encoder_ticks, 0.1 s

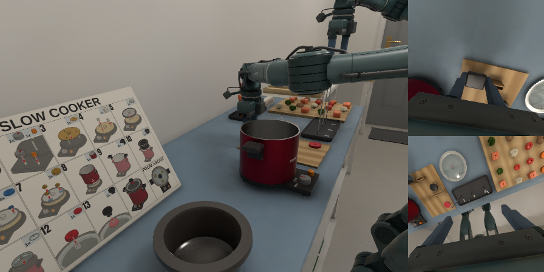R joints 111 27 -87 99 -69 99 -106, 415 -73 286, 0 0 -100, 0 -100 0, 110. L joints 83 37 -92 72 86 -83 44, 559 247 54, -1 1 -100, 15 -99 -1, 41. Torso joints 412. Base. Camera 74 949 399, 66 -64 -38, -71 -70 -4
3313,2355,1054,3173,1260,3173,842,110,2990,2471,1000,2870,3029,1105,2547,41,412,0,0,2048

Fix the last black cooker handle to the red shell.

3313,2355,1054,3174,1260,3173,842,110,3002,2476,1007,2878,3034,1089,2549,31,412,0,0,2048
